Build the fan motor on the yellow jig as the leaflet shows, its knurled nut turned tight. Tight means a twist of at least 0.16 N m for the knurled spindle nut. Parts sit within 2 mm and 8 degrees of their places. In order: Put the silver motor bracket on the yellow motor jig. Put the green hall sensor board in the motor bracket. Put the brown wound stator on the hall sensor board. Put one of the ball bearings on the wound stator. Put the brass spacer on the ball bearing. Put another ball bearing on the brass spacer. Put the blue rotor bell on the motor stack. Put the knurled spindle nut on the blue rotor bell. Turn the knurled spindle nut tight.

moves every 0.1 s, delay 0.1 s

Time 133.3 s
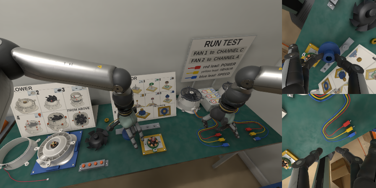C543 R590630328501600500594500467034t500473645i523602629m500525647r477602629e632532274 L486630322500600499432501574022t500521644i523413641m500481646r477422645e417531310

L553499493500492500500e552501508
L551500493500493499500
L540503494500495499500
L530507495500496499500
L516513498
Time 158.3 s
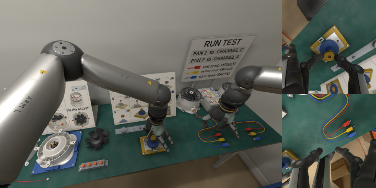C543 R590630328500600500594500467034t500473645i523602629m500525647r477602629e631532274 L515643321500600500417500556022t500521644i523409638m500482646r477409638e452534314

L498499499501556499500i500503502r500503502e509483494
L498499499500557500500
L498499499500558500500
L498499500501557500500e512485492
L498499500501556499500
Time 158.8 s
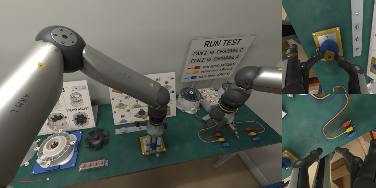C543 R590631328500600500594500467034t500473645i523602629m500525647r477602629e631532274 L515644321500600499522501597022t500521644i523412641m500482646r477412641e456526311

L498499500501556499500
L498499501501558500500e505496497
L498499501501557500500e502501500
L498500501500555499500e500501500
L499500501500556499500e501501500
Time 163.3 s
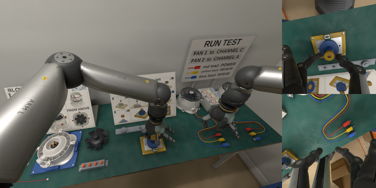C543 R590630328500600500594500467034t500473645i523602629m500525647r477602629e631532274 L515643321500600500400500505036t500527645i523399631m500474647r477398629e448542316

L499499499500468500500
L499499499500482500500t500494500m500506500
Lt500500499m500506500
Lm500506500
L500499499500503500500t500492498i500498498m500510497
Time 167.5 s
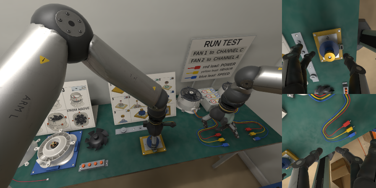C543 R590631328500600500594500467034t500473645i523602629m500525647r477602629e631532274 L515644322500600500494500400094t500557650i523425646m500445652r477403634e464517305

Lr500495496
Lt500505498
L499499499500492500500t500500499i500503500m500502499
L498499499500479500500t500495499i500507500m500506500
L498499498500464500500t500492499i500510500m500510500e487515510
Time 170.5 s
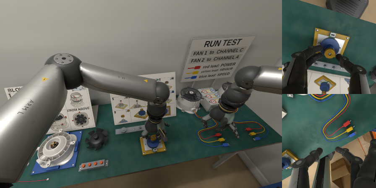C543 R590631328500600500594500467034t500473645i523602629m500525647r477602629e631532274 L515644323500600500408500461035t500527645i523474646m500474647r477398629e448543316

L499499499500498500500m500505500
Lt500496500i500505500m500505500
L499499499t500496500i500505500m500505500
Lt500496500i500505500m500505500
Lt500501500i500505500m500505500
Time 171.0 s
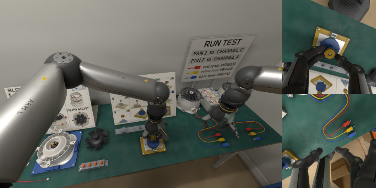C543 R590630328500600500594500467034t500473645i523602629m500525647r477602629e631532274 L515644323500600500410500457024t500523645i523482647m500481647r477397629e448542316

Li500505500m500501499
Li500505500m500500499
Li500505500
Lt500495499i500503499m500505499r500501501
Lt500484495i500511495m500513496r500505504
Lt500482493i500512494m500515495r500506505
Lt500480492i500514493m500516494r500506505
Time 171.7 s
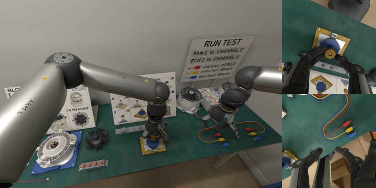C543 R590630328500600500594500467034t500473645i523602629m500525647r477602629e631532274 L515644323500600500410500457022t500523645i523487647m500483646r477398630e448542316

L499499499500508500500t500480491i500515493m500516493r500506505
L500499499500521500500t500481492r500506505
L501500499501535500500r500507505
L502500499501547500500m500516494r500507504e509487497
L502499498500553500500t500479491i500516493m500517493r500506504
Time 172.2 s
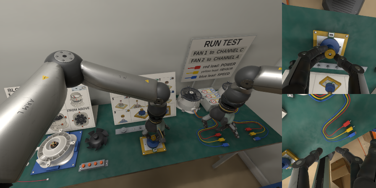C543 R590630328500600500594500467034t500473645i523602629m500525647r477602629e631532274 L515644323500600500401500486019t500521644i523488646m500484646r477407637e449540315

L501500498500555500500t500477490i500518492m500520492r500506504
L501500497500557499500t500474488i500520491m500522491r500507504e510485495
L500500497501555499500t500473487i500521490m500523490r500504502
L499500497501555500500
L499500497500556500500r500502501e512483493
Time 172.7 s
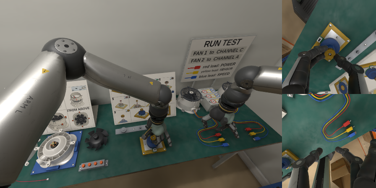C543 R590631328500600500594500467034t500473645i523602629m500525647r477602629e631532274 L517644322500600500437500578019t500520644i523488646m500484646r477417643e454532313

L498500497500556500500
L497500497501556499500
L496500498501555499500e505493496
L496500498501556500500e504495497
L496500499501556500500e501498499
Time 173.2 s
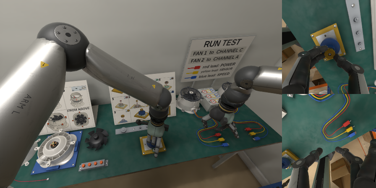C543 R590631329500600500594500467034t500473645i523602629m500525647r477602629e631532274 L517644320500600499538500593019t500520643i523488646m500484646r477419644e458524310

L496500500501556499500e499499500
L496500501501555499500e498499500
L496500502501555499500m500524489r500501500e498501501
L496500502501555499500e499499500
L497500503500555499500e499499500
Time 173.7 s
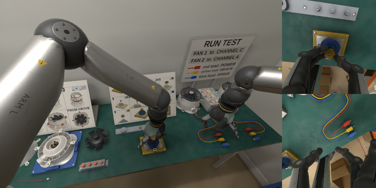C543 R590630329500600500594500467034t500473645i523602629m500525647r477602629e631532275 L515644320499600500599501512019t500520643i523488646m500484646r477419644e459523310

L497500503500555499500r500502501
L498501503500557499500e500499499
L499501503501551499500e493509505
L499502503500546499500
L500502503500538499500e503500500
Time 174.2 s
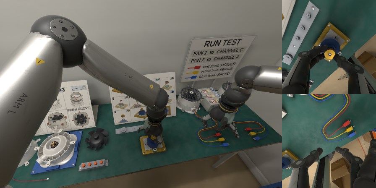C543 R590630329500600500594500467034t500473645i523602629m500525647r477602629e631532274 L513644321499600500561501421019t500520644i523488646m500484646r477422645e458522309

L501502502500532499500
L501502502500527499500
L501501501500523499500
L501501501500520500500
L503501500500515500500m500520491
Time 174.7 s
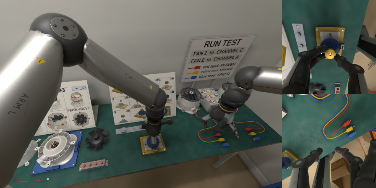C543 R590631329500600500594500467034t500473645i523602629m500525647r477602629e631532274 L513645322500600500508500400017t500521644i523488646m500486645r477422645e459520308

L503501498500510499500
hold
Li500523489m500517492
hold
hold
Lt500486495i500512496m500509497
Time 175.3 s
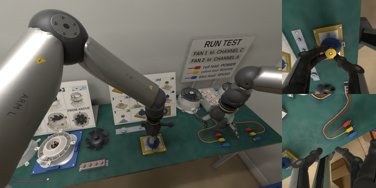C543 R590631328500600500594500467034t500473645i523602629m500525647r477602629e632532274 L513645322500600501493501400015t500521644i523488646m500488645r477422645e461519307

Lt500500499i500501500m500501500
Lt500501500i500499500m500499500
hold
Lt500500499m500500499
Lt500501500i500499500m500500499
L502500498t500504500i500495500m500496500r500498499
Lt500508501i500488500m500490501r500487493
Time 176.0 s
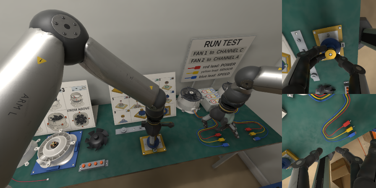C543 R590631328500600500594500467034t500473645i523602629m500525647r477602629e631532274 L513645322500600500492500400020t500523644i523485646m500485645r477422645e461519307

Lt500509501m500488501r500486492
Lt500506501i500492500m500489501r500486492
Lt500502501m500496501r500487491
Lt500498501r500489491
Lt500497500r500494495
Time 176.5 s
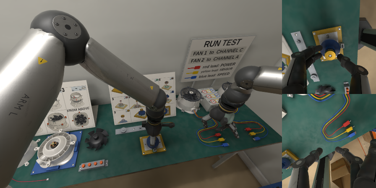C543 R590631328500600500594500467034t500473645i523602629m500525647r477602629e631532274 L513645322500600500492500400041t500532645i523474646m500473646r477405636e461519307

Lt500496500r500496496
Lr500497498
Lr500496496
Lt500499500
hold
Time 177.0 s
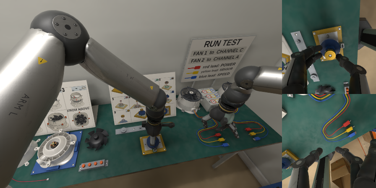C543 R590631328500600500594500467034t500473645i523602629m500525647r477602629e631532274 L513645322500600500493500400036t500528645i523474646m500474647r477400631e461519307

hold
L499498498500490500500
L499498497500478500500
L500498497500468500500
L500499497500463500500
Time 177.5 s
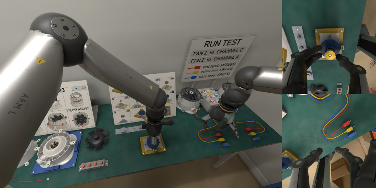C543 R590631328500600500594500467034t500473645i523602629m500525647r477602629e631532274 L513645321500600500515500401036t500528645i523474646m500474647r477398629e459520308

L500498498500468500500
L500498497500476500500t500498500i500501500m500502500
L500498498500488500500t500495500i500504500m500505500
L499499498500497500500
Lt500495500i500504500m500505500
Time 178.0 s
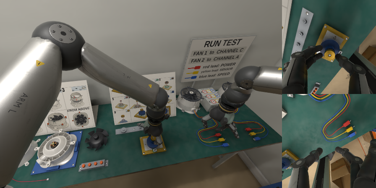C543 R590631328500600500594500467034t500473645i523602629m500525647r477602629e631532274 L514644321500600500555500417032t500525645i523475646m500476647r477398629e456524310

Lt500495500i500504500m500505500
Lt500501500i500504500m500505500
Lt500501500i500504500m500505500
Li500504501m500500499
Li500504501m500499500
Li500504500
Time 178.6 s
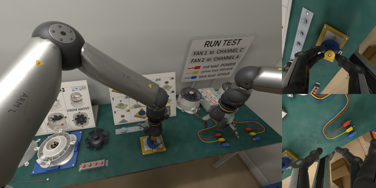C543 R590631328500600500594500467034t500473645i523602629m500525647r477602629e631532274 L514644321500600500555500417026t500525645i523481646m500481647r477398629e456524310

Li500506500
Li500506500
Li500505500
Li500506500
Lt500494498i500505498m500505498r500501501
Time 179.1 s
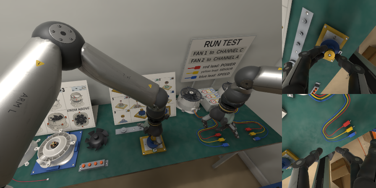C543 R590631328500600500594500467034t500473645i523602629m500525647r477602629e631532274 L514644320500600500555500417027t500525645i523488647m500479647r477398629e456524310

Lt500486495i500510495m500511496r500504503
Lt500484495i500511495m500512496r500506505
L499501499t500484494i500511494m500512496r500506505
L499501499500501500500t500482493i500512494m500514495r500506505
L499501500500507500500t500479491i500514493m500517494r500506505
L498501500500514500500t500477490i500516493m500519493r500507504
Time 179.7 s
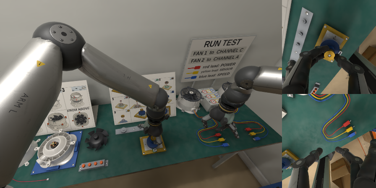C543 R590631328500600500594500467034t500473645i523602629m500525647r477602629e631532274 L514644321500600500555500416023t500522644i523491646m500481646r477404634e456524310

L498501500500519500500t500474488i500518491m500522491r500507504
L498501501500522500500t500471486i500520490m500524490r500507504
L499501501500523500500r500507504
L500501500500523500500m500521491
L500501500500523499500i500521489r500506503
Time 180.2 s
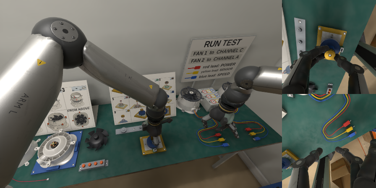C543 R590631328500600500594500467034t500473645i523602629m500525647r477602629e631532274 L514645321500600500525500403020t500521644i523491646m500483645r477414641e458522309

L500501500500522499500i500522489r500506503
L499501500500515500500
Li500519491m500523491
hold
hold
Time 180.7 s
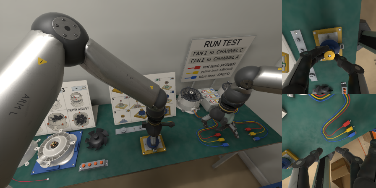C543 R590631329500600500594500467034t500473645i523602629m500525647r477602629e631532274 L514645322500600500497500400021t500521644i523492645m500482646r477421644e460520308

Lt500485494i500510495m500512496
Lt500501500i500501500m500501500
Li500499500m500499500
hold
Lt500499500i500499500m500499500
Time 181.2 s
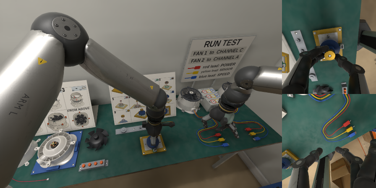C543 R590631328500600500594500467034t500473645i523602629m500525647r477602629e631532274 L514645322500600500497500400025t500524644i523491646m500481646r477421644e460520308

Lt500500499i500499500
Lt500504500i500495500m500496500r500498499
Lt500507500i500488500m500493500r500488494
Lt500508500i500482500m500492500r500483490
Lt500504500m500496500r500484490
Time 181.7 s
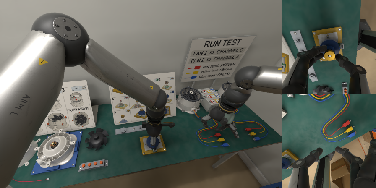C543 R590631328500600500594500467034t500473645i523602629m500525647r477602629e631532274 L514645321500600500496500400034t500528644i523483646m500476646r477416642e460520308

Lt500501501i500493501m500500501r500487491
Lt500498501r500491493
Lt500497501r500494495
Li500501500
Lr500496496
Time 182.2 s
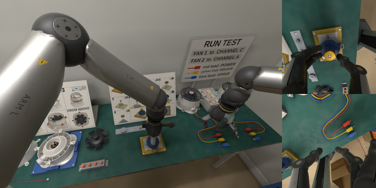C543 R590631328500600500594500467034t500473645i523602629m500525647r477602629e631532274 L514645321500600500496500400037t500529645i523473647m500474647r477401632e460520308

Lt500499500r500496496
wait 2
L499493499t500503500i500497500m500497500
L499486499t500506500i500494500m500493500
L497475497t500510500i500491500m500490500
L495466494t500512500i500489500m500488500e491475488
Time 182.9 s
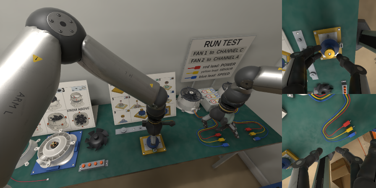C543 R590631328500600500594500467034t500473645i523602629m500525647r477602629e631532274 L514642321500600500496500400040t500530645i523471647m500472647r477401633e459518307

L489463487t500513500i500488500m500488500
L482465479t500513500i500488500m500488500
L477470474t500513500i500488500m500488500
L476476472t500512500i500488500m500488500
L479482475
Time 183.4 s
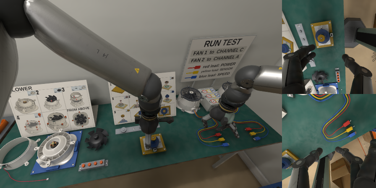C543 R590630328500600500594500467034t500473645i523602629m500525647r477602629e631532274 L507624313500600500496500400072t500546645i523455647m500455647r477401633e449503300

L483486480500500501500m500495499
L489491486
L493494491
hold
L498499498
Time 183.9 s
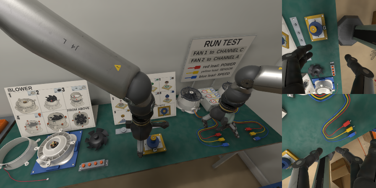C543 R590630329500600500594500467034t500473645i523602629m500525647r477602629e631532274 L499617304500600500496500400089t500554645i523447647m500447647r477401633e441497295

hold
hold
hold
hold
hold
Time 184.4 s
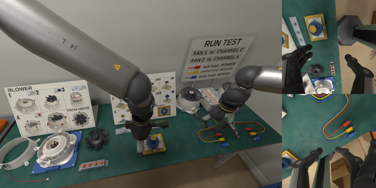C543 R590630328500600500594500467034t500473645i523602629m500525647r477602629e631532274 L499617304500600500496500400089t500554645i523447647m500447646r477401633e441497295

hold
hold
hold
hold
hold
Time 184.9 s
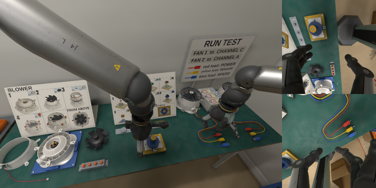C543 R590630328500600500594500467034t500473645i523602629m500525647r477602629e631532274 L499617304500600500496500400089t500554645i523447647m500447646r477401633e441497295

done
